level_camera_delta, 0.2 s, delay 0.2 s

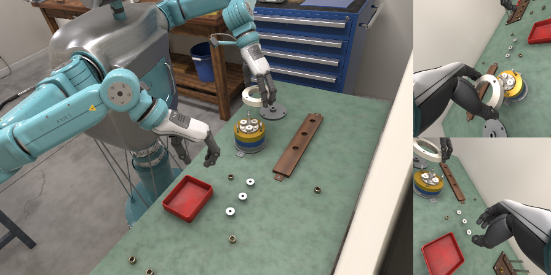R -83 438 437, 0 100 0, 99 0 -13, 28, tips 15 25 124, 24 68 126, 6 68 126. L 83 462 703, 1 100 0, -44 0 90, 86, tips 14 2 125, 24 -100 126, 6 -99 125. Base. Camera 606, -9 65 75, 99 14 0

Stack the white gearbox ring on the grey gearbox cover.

R500500500500500500501t500499500i500500500m500501500 L553544578500497501485t500475500i499510502m500512500 B500500500
